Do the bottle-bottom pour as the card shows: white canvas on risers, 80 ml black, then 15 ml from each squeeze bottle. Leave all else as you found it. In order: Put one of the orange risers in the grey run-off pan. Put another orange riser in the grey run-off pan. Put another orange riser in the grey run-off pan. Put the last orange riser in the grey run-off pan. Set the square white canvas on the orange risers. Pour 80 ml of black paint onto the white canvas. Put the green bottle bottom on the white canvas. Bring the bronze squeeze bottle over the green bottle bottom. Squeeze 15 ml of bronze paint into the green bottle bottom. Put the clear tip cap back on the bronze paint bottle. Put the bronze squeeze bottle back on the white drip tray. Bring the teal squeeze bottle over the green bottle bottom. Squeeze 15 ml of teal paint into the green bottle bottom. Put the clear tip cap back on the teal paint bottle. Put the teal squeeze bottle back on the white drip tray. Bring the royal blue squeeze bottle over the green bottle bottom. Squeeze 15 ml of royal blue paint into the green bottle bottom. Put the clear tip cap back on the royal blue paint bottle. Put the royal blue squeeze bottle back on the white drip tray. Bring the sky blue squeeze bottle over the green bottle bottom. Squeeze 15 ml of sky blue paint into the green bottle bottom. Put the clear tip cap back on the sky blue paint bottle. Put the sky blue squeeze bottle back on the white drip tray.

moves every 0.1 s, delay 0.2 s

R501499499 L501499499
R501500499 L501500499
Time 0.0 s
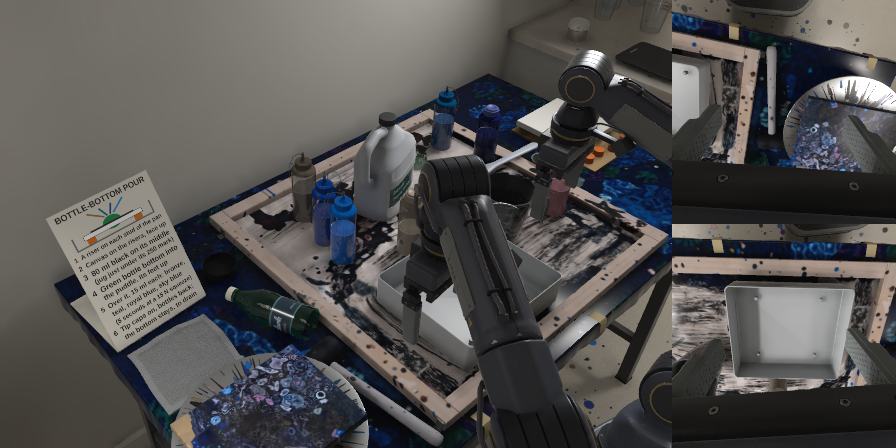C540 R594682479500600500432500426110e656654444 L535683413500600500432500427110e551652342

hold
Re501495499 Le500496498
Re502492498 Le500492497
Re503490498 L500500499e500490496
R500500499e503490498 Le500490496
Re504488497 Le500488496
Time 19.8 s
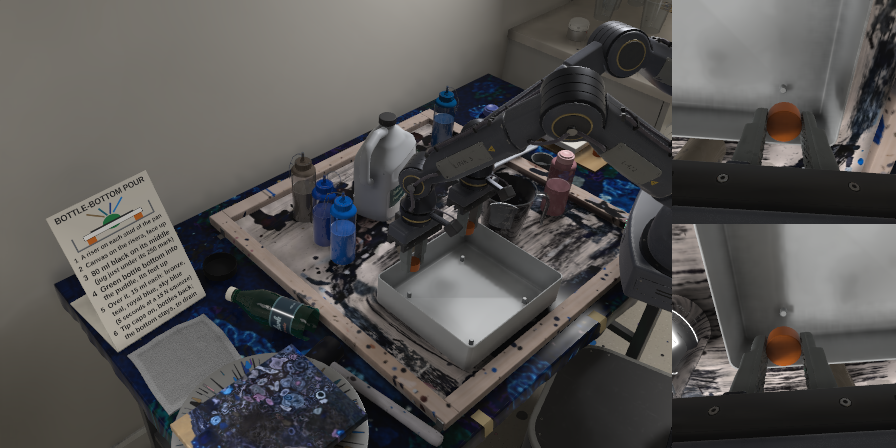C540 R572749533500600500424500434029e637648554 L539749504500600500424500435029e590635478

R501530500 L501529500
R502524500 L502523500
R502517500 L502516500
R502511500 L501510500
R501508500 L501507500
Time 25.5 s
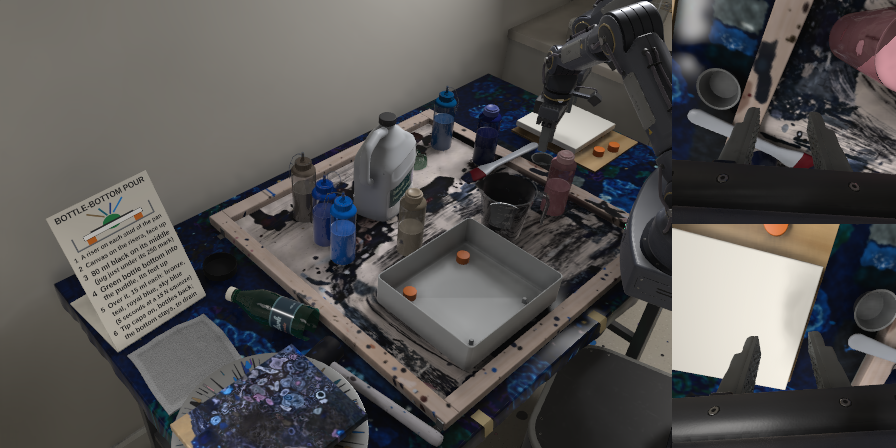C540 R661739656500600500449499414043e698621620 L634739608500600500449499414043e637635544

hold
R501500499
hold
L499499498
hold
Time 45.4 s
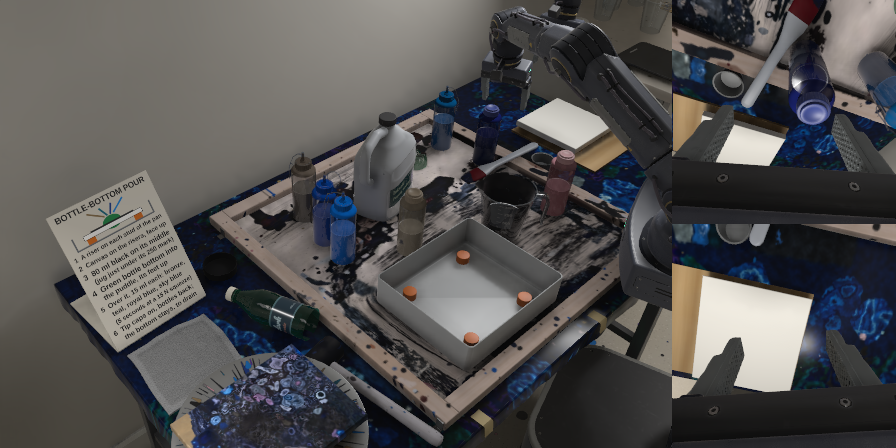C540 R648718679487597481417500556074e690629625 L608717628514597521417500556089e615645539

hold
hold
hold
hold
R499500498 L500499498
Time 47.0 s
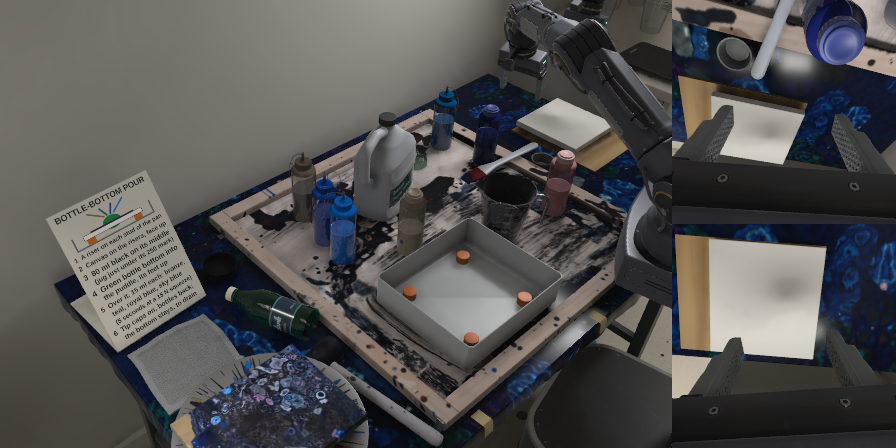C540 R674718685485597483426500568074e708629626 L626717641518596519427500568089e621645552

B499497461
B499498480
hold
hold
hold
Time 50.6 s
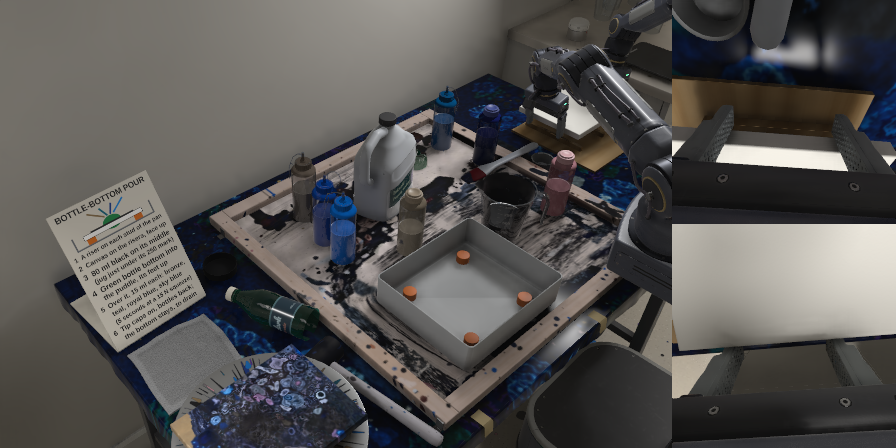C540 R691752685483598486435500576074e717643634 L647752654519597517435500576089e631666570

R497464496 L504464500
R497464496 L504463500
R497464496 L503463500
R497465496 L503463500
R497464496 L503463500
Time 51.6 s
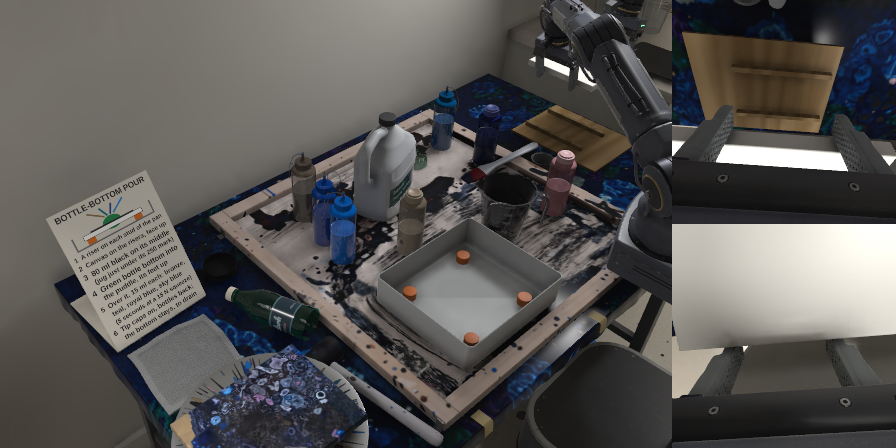C540 R691715685483598486435500576074e720626622 L647716654519597516435500576089e633649566

R487476478 L493475481
R481487469 L487488473
R478498463 L484499467
R477504461 L483504465
R478505463 L484504466
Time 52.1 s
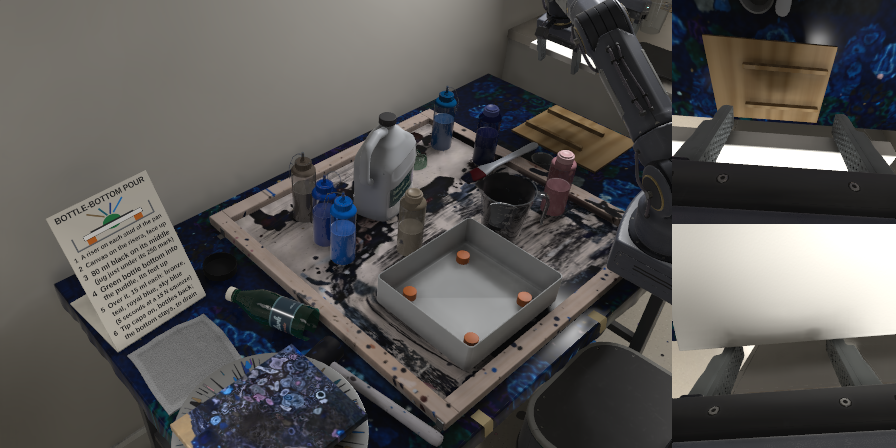C540 R686704676483598486435500576074e721617614 L642705645519597517435500576089e626636556

R485503475 L491503478
R493500489
L503499500
hold
hold
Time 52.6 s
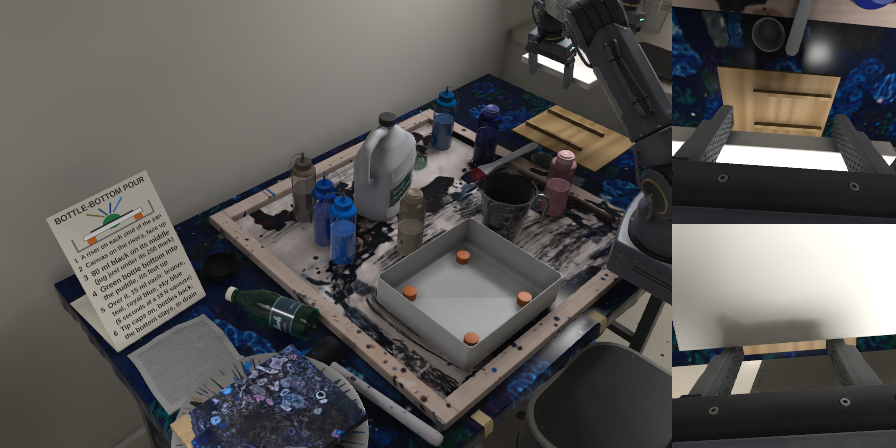C540 R680706665483598486435500576074e721614610 L636707634519597517435500576089e620630548

R489501481 L495501485
R481504467 L486504471
R476505460 L482505464
R477506460 L483506464
R477506461 L483506465e483491473
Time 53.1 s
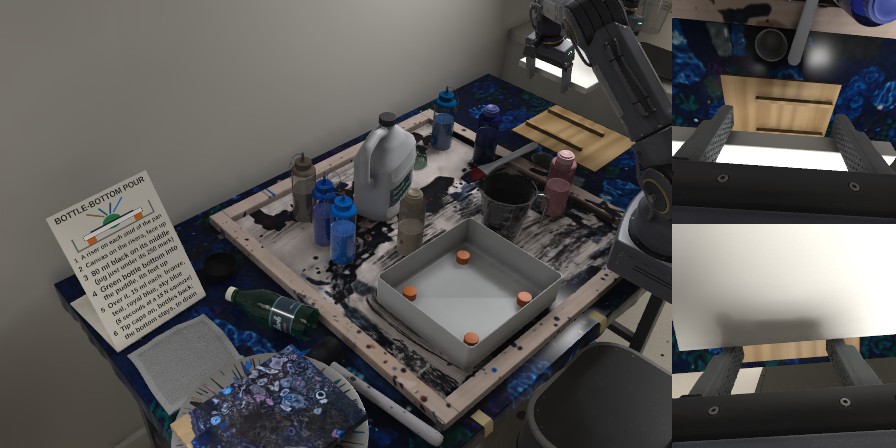C540 R674708655483598486435500576074e721612606 L630709625519597517435500576089e615626540

R478505462 L483505466
R477505461 L483506465
R478506461 L484506465
R478506461 L484506465
R477506460 L483506464
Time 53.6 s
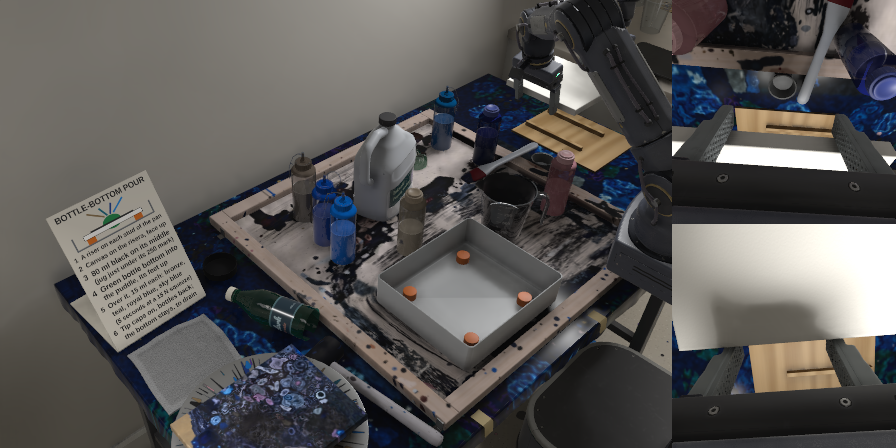C540 R663712637483598486435500576074e718608600 L619713606519597517435500576089e608621526

R477506461 L483506465
R478506461 L483506465
R478506461 L484506465
R478506461 L483506465
R478505462 L483506466
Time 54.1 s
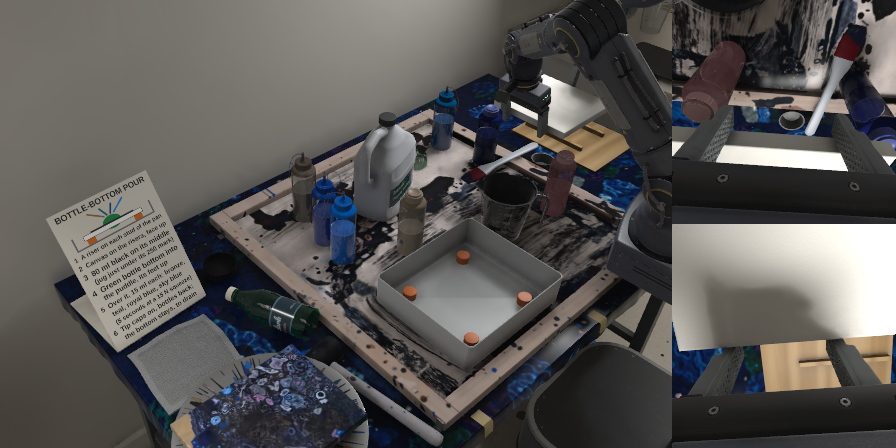C540 R652716617484598486435500576074e713607596 L608717587519597517435500576089e604618511

R478505462 L484506466
R478506461 L484507465
R478506462 L484507465
R478506463e482503492 L484506466
R478506462 L483506465
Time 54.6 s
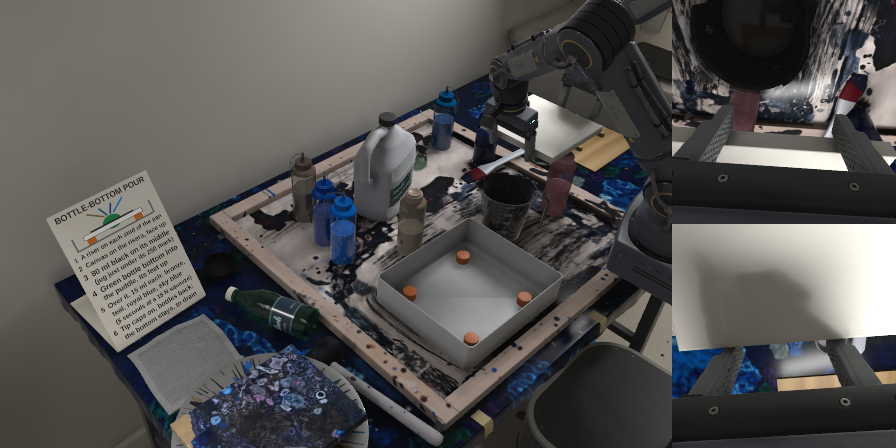C540 R642720599484598486435500576074e704607590 L598721568519597517435499576089e603616498

R478506462 L484506466
R479505462 L484507466
R479505463 L484507466
R478506462 L484507465
R478506463 L484506466
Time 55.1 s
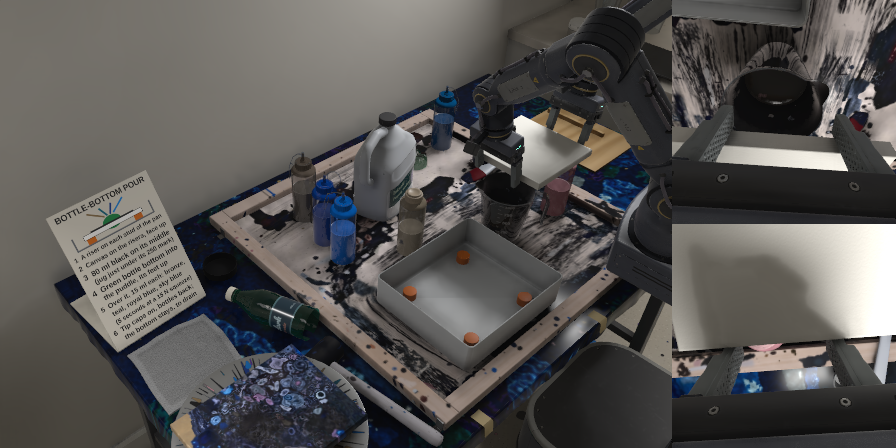C540 R632724582484598486435500576074e693609582 L588724551519597517435499576089e603616487

R479505463 L484506466
R479505462 L484506466
R479506463 L484507466
R478506462 L484507465
R478505462 L484507465
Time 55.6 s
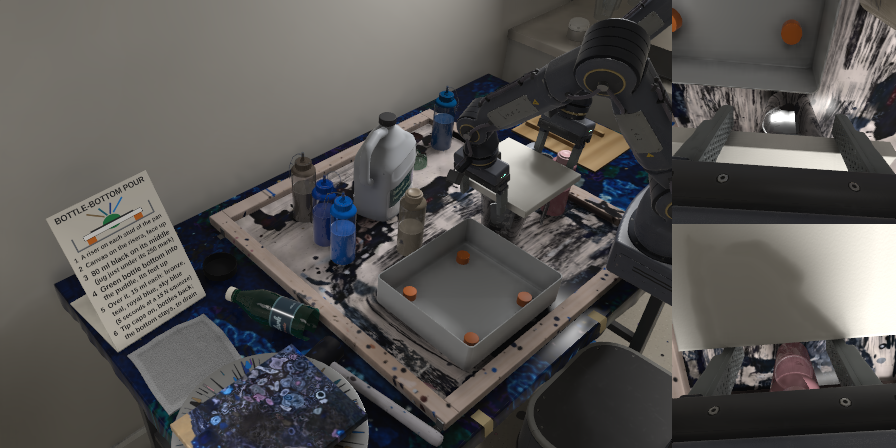C540 R620728561484598486435500576074e682613571 L576728531519597517435499576089e603617479

R478505463 L484506466
R479505463 L485506467
R479505463 L485507466
R479505463 L485507466
R478506462e485516479 L484507465
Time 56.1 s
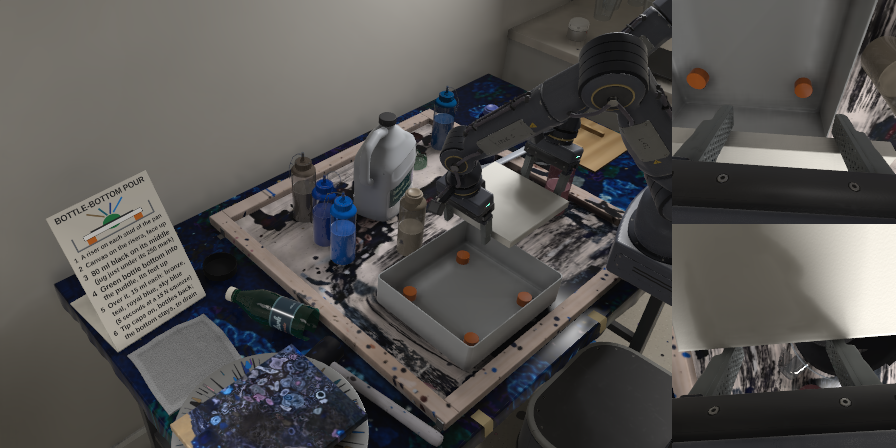C540 R610732544484598486435500576074e673619558 L566732514519597517435499576089e601620473

R479505463 L484507466
R479505462 L484507466499500499500
R479505463 L485506467
R479505463 L485506466
R480504466 L486506469
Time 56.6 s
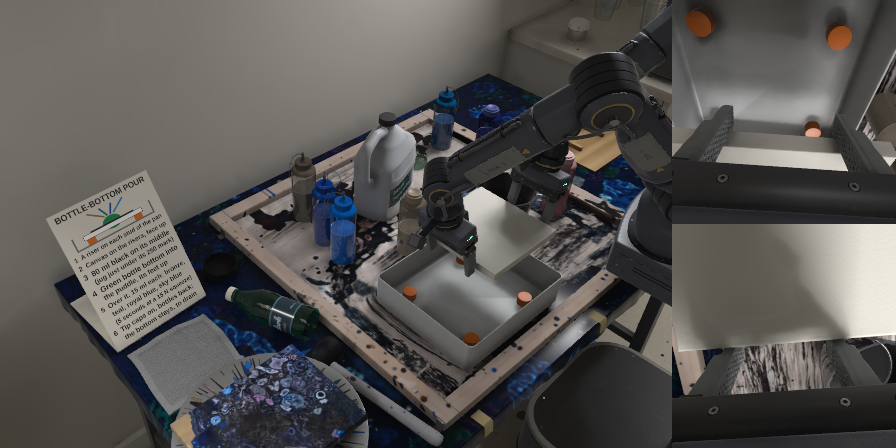C540 R599736525484598486435500576074e666628545 L556736495519597517435500576089e598625467

R487502477 L492504480
L500501494
R499498498
hold
hold
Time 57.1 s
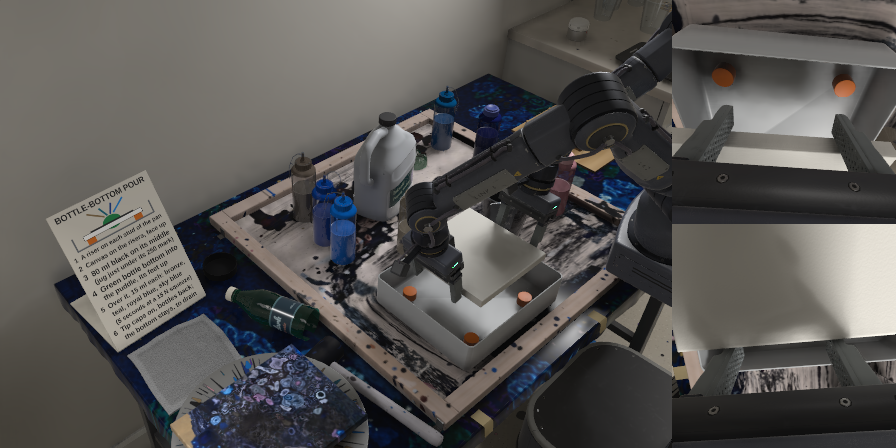C540 R593738515484598486435500576074e663633540 L549738484519597517435500576089e596629465

R498514498 L504515502
R499529498 L504531502
R499534498 L504536502
R498531498 L504533502
R499530499 L505531502501500500500
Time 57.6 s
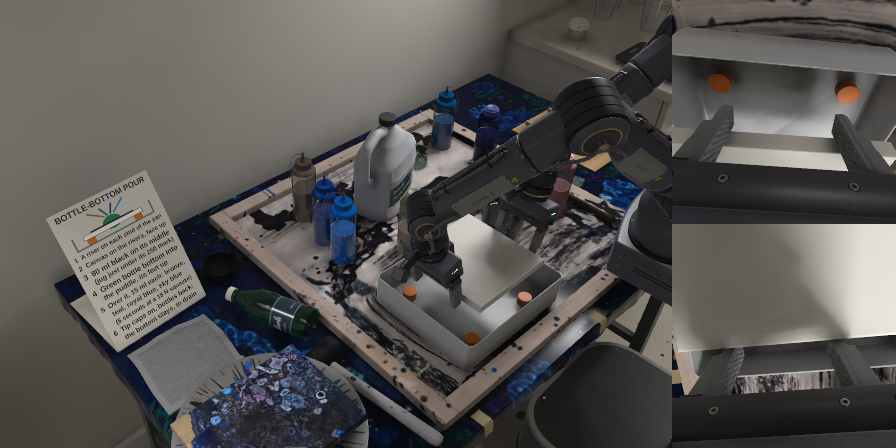C540 R593746515484598486435500576074e660639539 L549747484519597517435500576089e591634464

R499528499 L505529502
R499523498 L504525502
R498518498 L504520502
R499512498 L504513502
R499506498 L504508502
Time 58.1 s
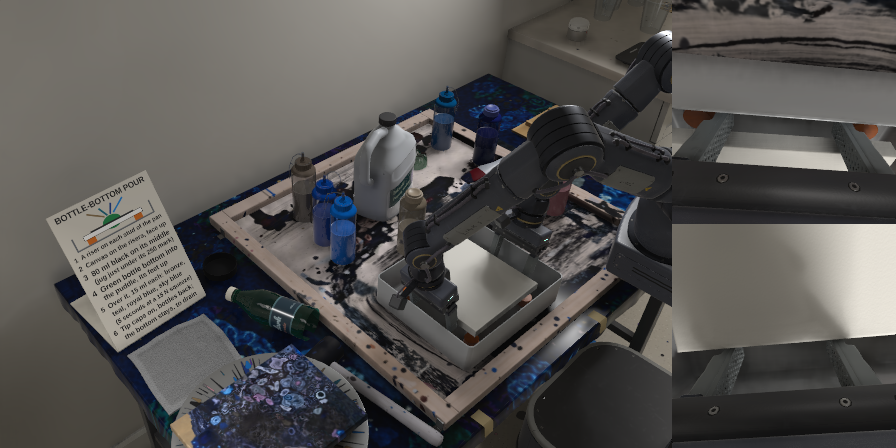C540 R593763515484598486435500576074e655648538 L549763484519597517434500576089e585644463

R499504498 L504506502
R499504498 L504505501
R500502500 L502503500
R501498501 L500500499
R504493503 L498495497
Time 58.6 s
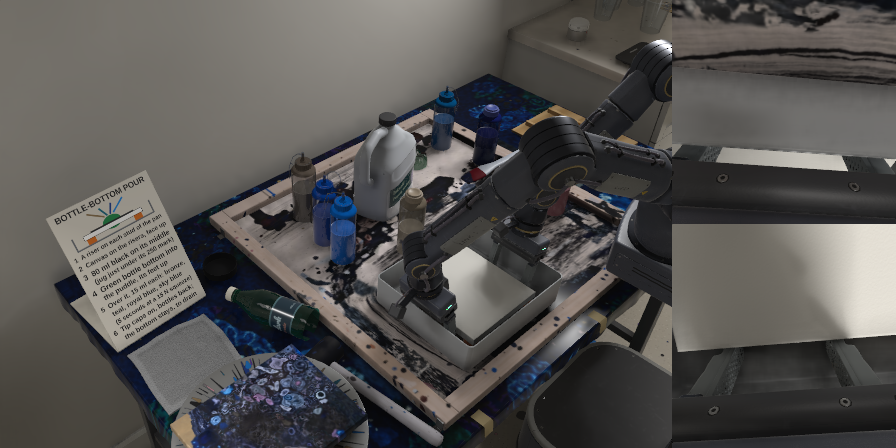C540 R593766515484598486435500576074e654651538 L550767484519597517435500576089e584647463

R506488504 L497488496
R507481505 L496480495
R506473505 L495473495
R507463505e513472508 L494463494
R509453506 L493453493
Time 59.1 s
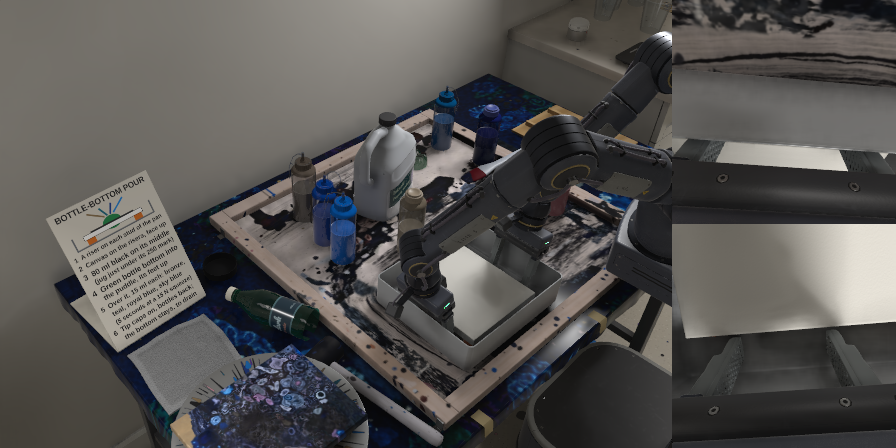C540 R595760517483597485435500576074e657643540 L547761482520597517435500576089e586643462

R508450506 L495449494
R506447504 L497447495
R504449501 L499449497
R502450500 L500450499
R501470500 L501470501
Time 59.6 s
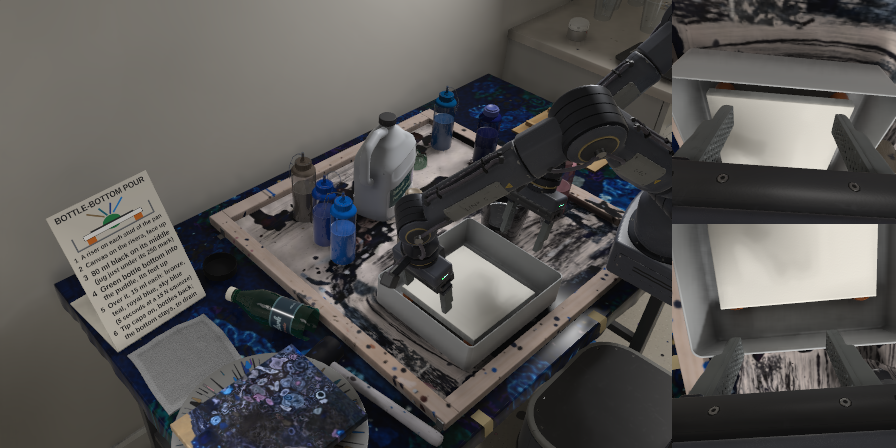C540 R598735519483597485435500576074e668626543 L544736479519597517435500576089e596629463

L501489501
hold
R501500500
hold
hold
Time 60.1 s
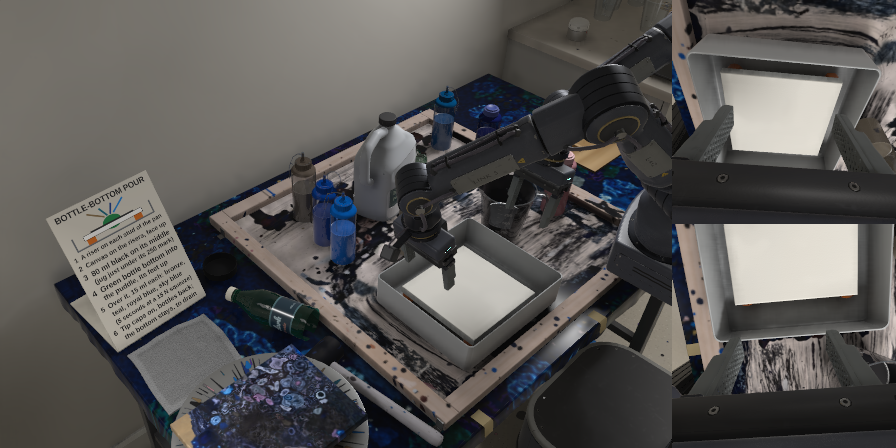C540 R598724519483597485435500576074e671623544 L544725479520597517435500576089e598626464

R502499500 L503499500
R503499501
hold
L502499500
hold
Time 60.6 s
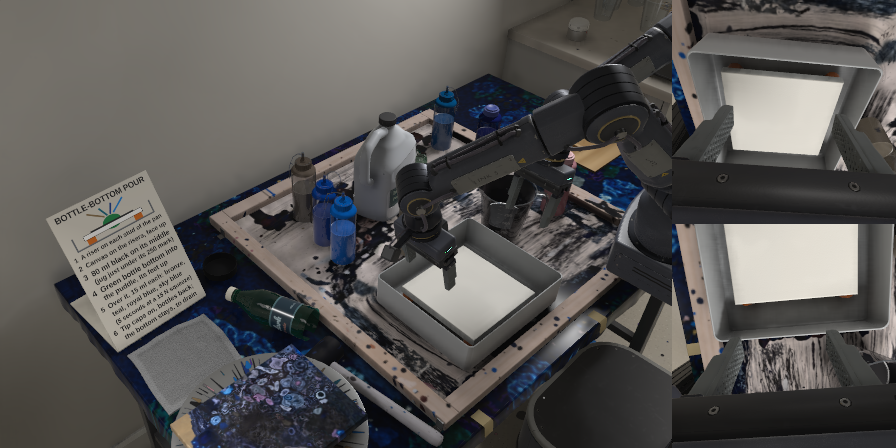C540 R599724519483597485435500576074e671622544 L544725479520597517435500576089e599625464

hold
R510495518501492500500 L518498515500506502503
R519491536502485501500 L534497530501513504500
R523488545502482501500 L541496537501516505500
R523488545503481500500 L542497536501516505500
R522489544503481500500 L540497535501515505500
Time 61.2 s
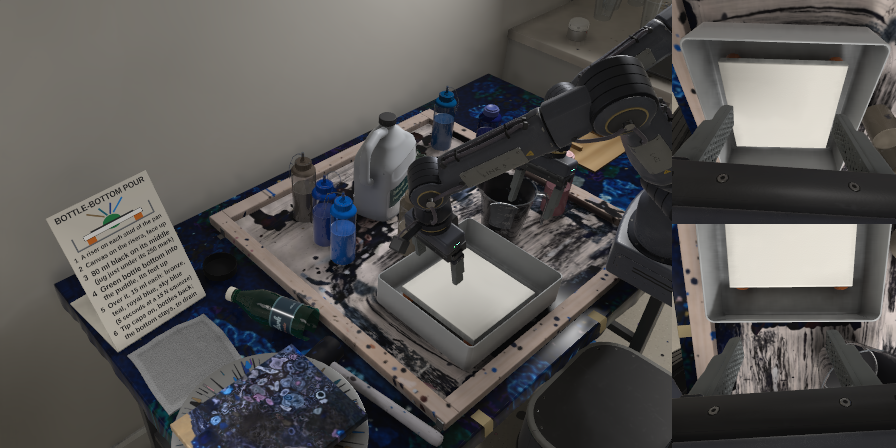C540 R603722529484598485425498566074e675617554 L553725488518597516444497583092e605619466

R522490543503481500500e515490536 L540497534501515505503
R522489543503482500500 L540497535501515504500
R522489545503482500500 L541497536501515504500
R522489545503481500500 L541497536501515505500
R522489543503481499500 L540497535501515505503
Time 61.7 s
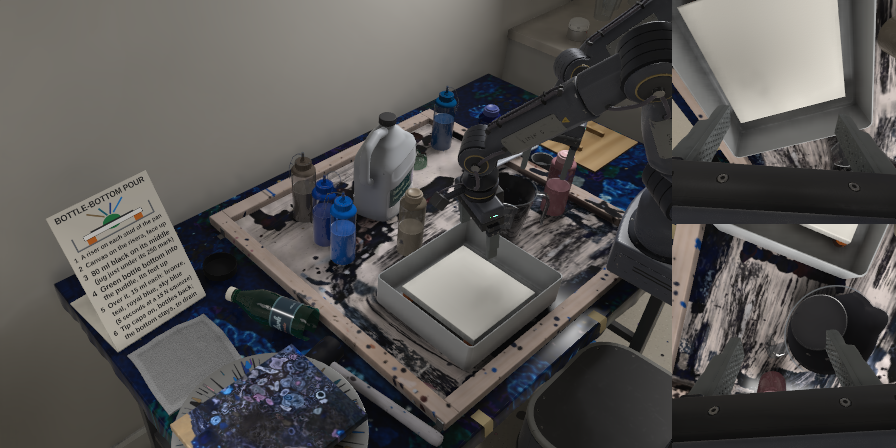C540 R616715556489598485405495532074e685611573 L577724509513598512474491596095e615610470

R522489543503482500500 L540497535501515504500
R521489544503482500500 L539497535501515504500
R522489545503481500500 L540497536501516505500
R522489544503481500500 L540497536501515505500
R522490543503482500500 L540498536501515504500
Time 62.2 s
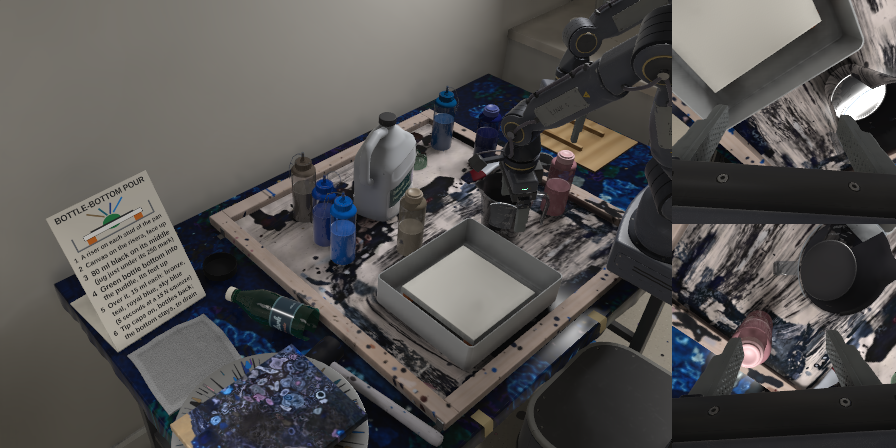C540 R627710580494599488400494497074e696608586 L598722528507599511504489599098e620607474

R521490544503482500500 L541498536501515504504
R521489544503482500500 L540498535501515504500
R521489544503481500500 L540497535501515504505
R521489543503481500500 L540497536501515504500
R521489543503482500500 L539497535502515504506
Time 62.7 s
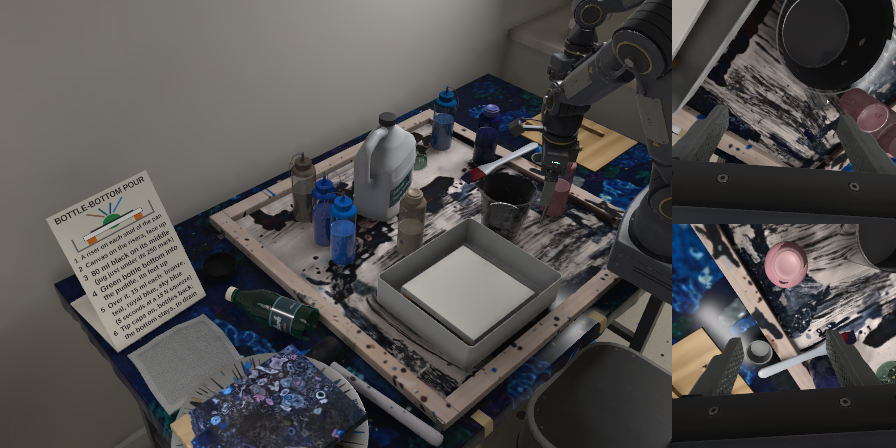C540 R638704604498600492407495463074e707608594 L620721547502599511532489594098e614608485

R521489544504482500500 L540497536502515505500
R521489544503481500500 L540497536501515505500
R521489544503481500500 L540498536501515504500
R521489544503481500500 L540498535501515504503
R521489543503482500500 L540497534501515505500
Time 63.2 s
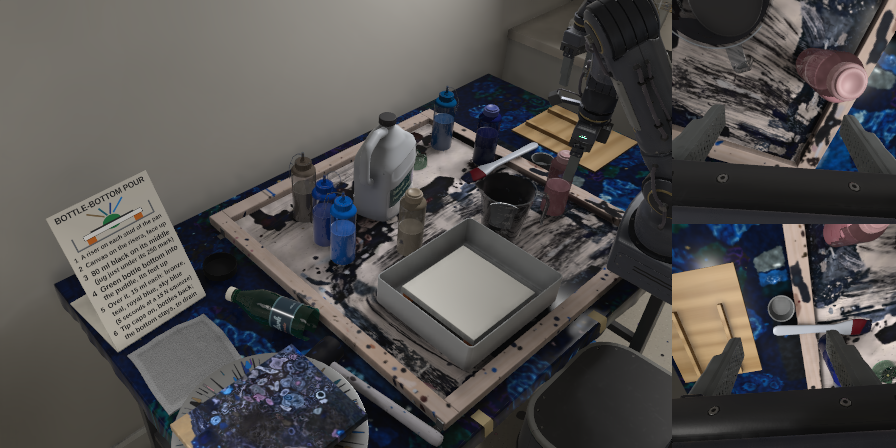C540 R648699626499600496424497436074e715609600 L639720565496599512556492582104e611612509

R519490540503483500500 L540497535501516505500e511513546
R512494525502489500500 L540498536501516504500
R504498507 L538498535501515504503
L540497535502515504500
R500499498501500500500 L537497532502514504500
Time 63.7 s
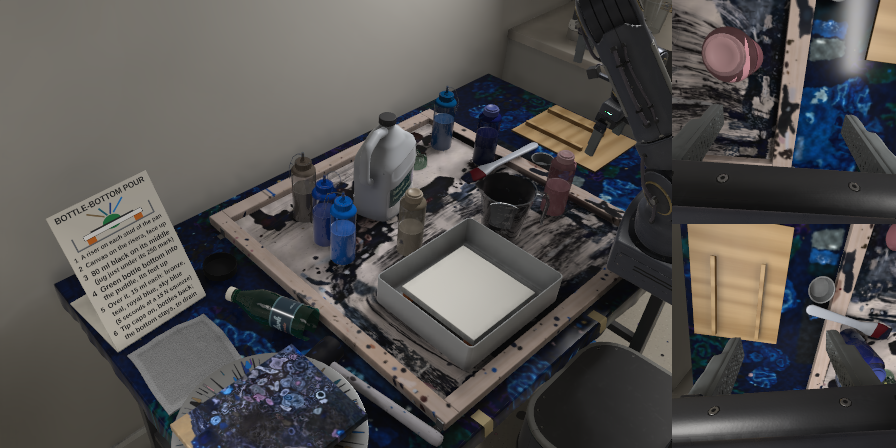C540 R657695645500600499443499418074e719610604 L660719585492599515578497563110e619618533

L523498520501509503500
hold
hold
L499499498
hold
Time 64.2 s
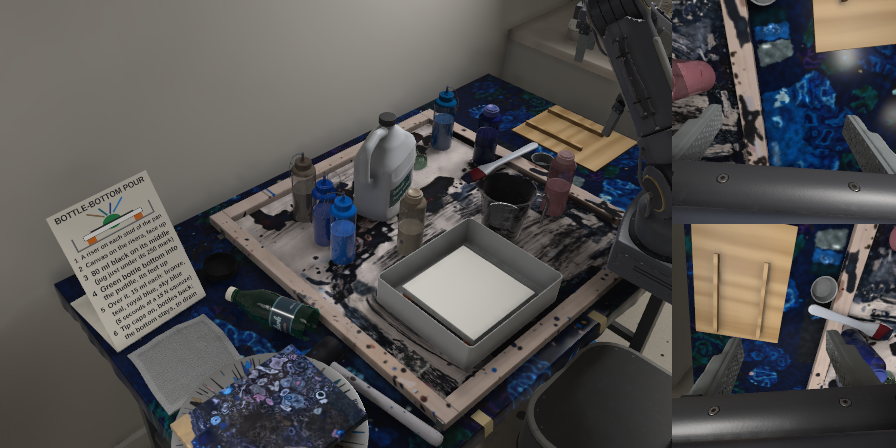C540 R657695644500600500443500418074e719610603 L672719596490598518587500549110e626622543

hold
R499500498 L499499498
R498500497
L499500498
hold
hold
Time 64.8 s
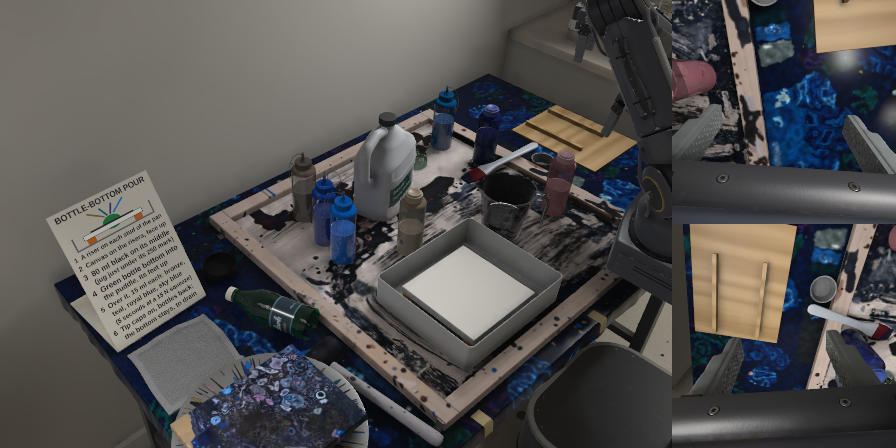C540 R656695644500600500443500418074e719610603 L672719596490598518587500549110e626621542

hold
B500500502
B500500510
B501499521
B502498532
B502498541
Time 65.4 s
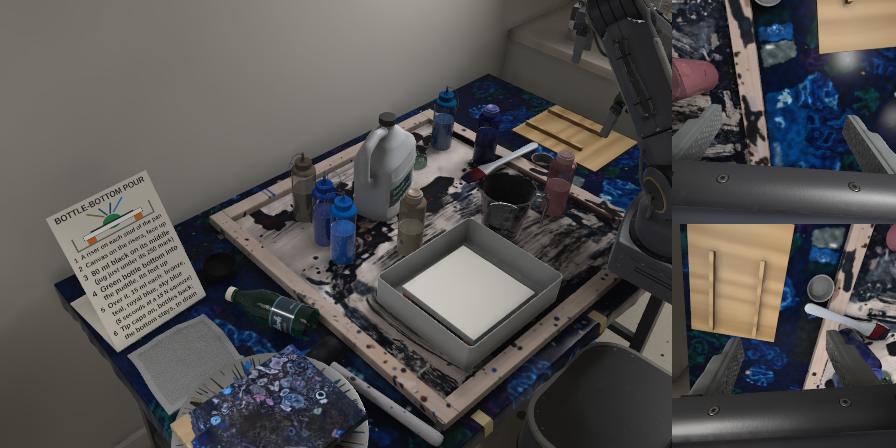C540 R652695643499600500446500416074e716610604 L670719595489598518585500552110e625621540

L500499499 B502498551
B503498560
B503497565
B503497571
B503497575
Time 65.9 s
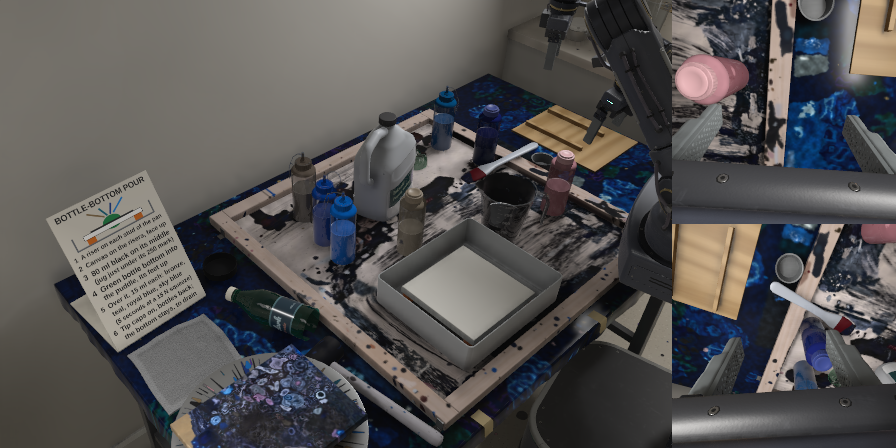C540 R628695632500600500464500407074e698610607 L654719588486598515573500568110e621621526

B504497577
B504497579
B504497578
B503497575
B503497573
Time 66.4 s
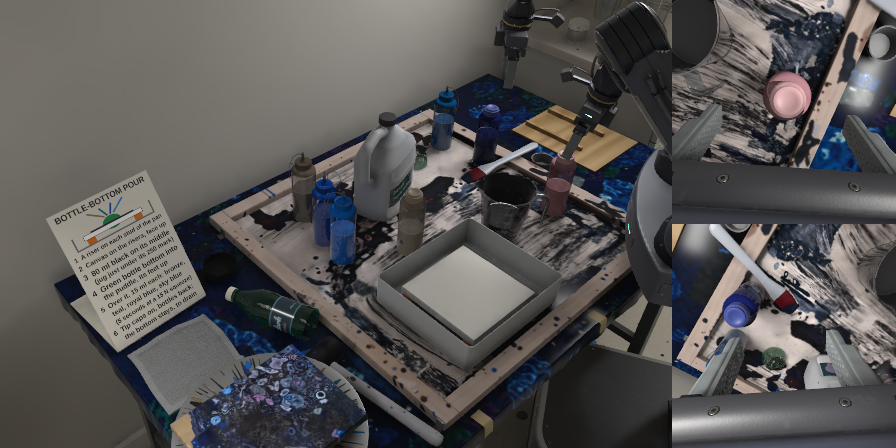C540 R594695605500600500495500400074e671610604 L633719572482598510548500588110e621621504

B503497567
B503497560
B503497552
B502498545
B501499535
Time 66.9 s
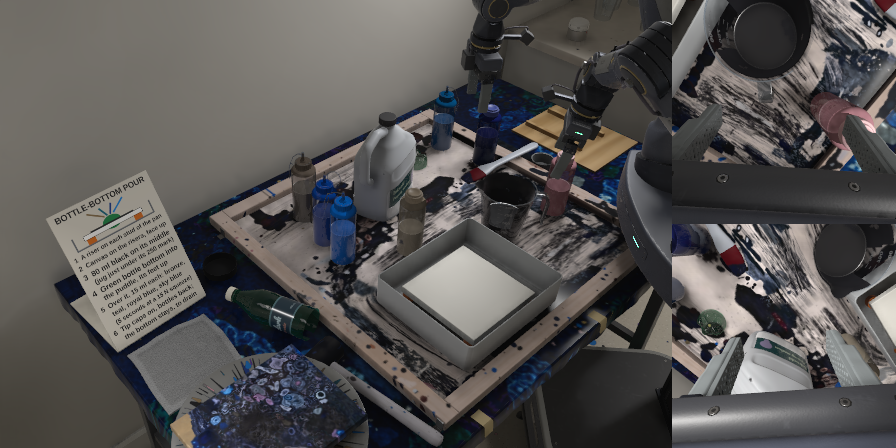C540 R577695582500600500517500401074e650610596 L622719558480598506528500596110e626621487

B501499525
B501499513
R501499500
hold
hold
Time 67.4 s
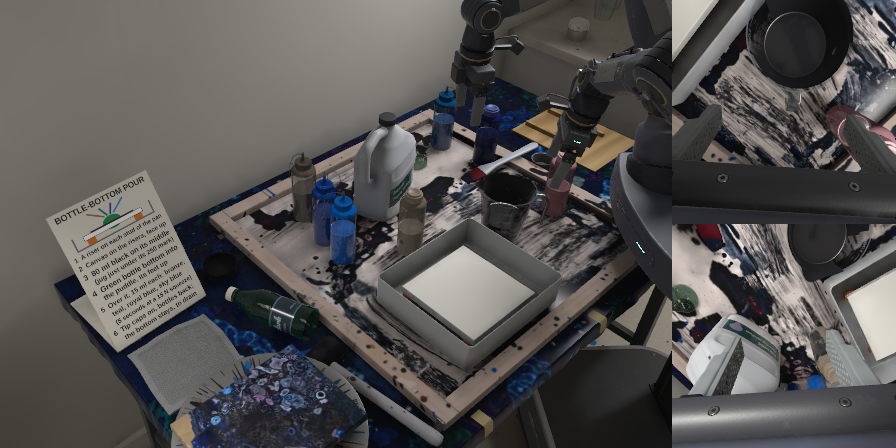C540 R572695572500600500525500403074e644610592 L619719552480598504520500598110e628621482

hold
L502507503500501500500
L504514506
L503510504
L502503501
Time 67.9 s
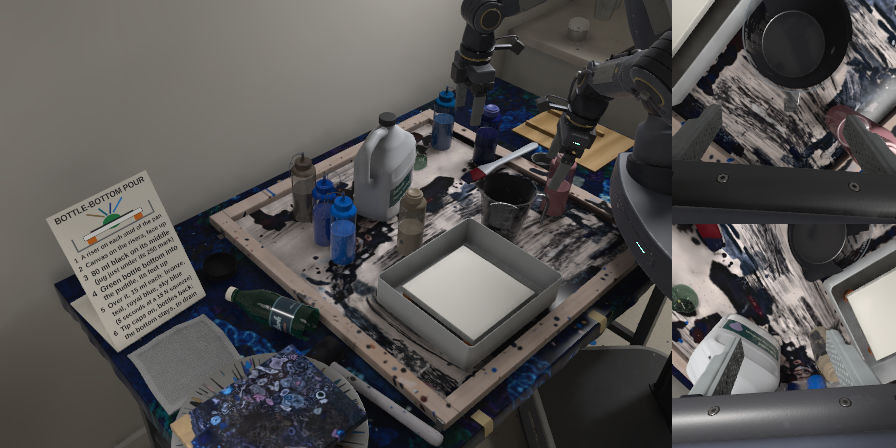C540 R572695572500600500525500403074e644610592 L619722553480598504521500598110e627623485

hold
hold
L497515501500500500470
L493531504500500500460
L492538505500499500460
L492536504500499501460
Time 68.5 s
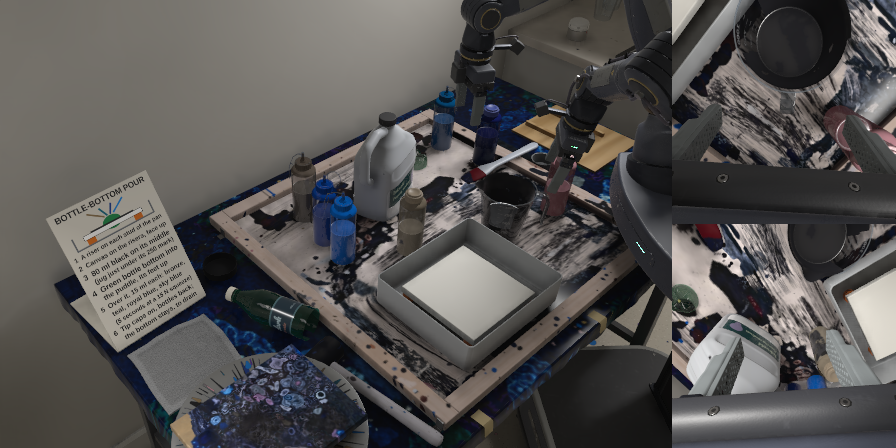C540 R572695572500600500525500403074e644610592 L619727554480598504521500598110e625627489

L494531503
L496526502
L496520500501500500460
L496518500501500500460
L497516499500500500466
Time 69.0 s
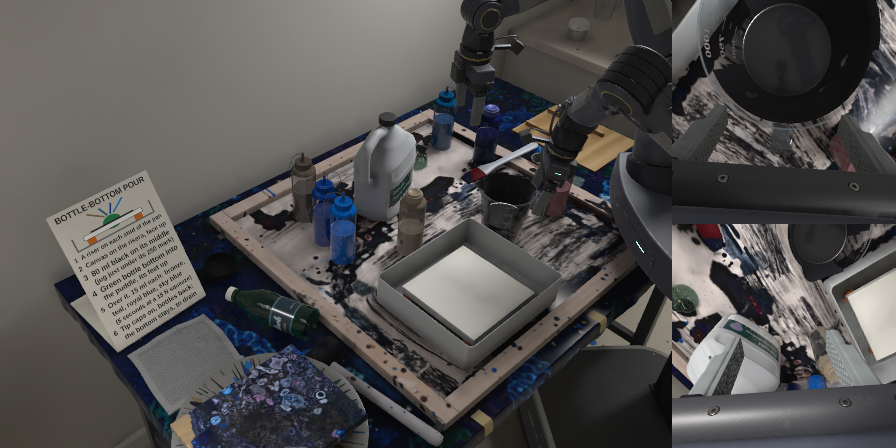C540 R572695572500600500525500403074e644610592 L615745557479598504520500598086e620636497

L498515500
L497511500500500500460
L499504500500500500460
L500500499500500500469
hold
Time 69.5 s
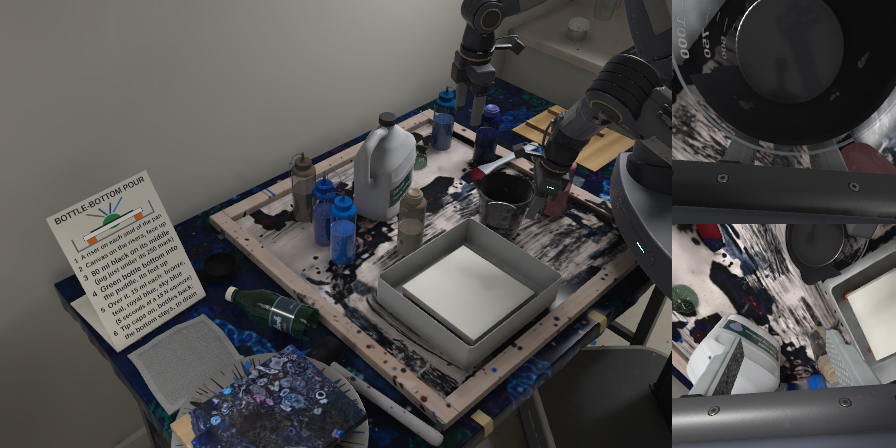C540 R572695572500600500525500403074e644610592 L613752557480598504520500598016e619640499

hold
hold
L501495499
L501488499
L501478500
L501469500
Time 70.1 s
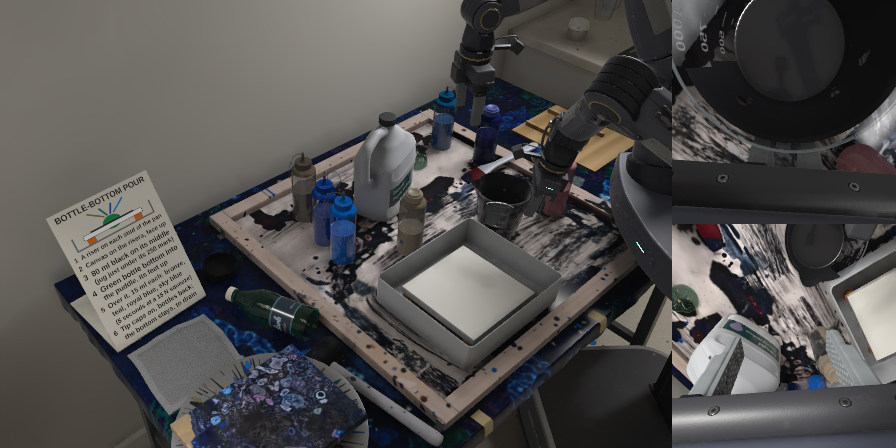C540 R572695572500600500525500403074e644610592 L613751557481598504520500598012e619639498

L501463500501500502500e506483485
L500462499e507483484
L500463499
L501463499
L501472500
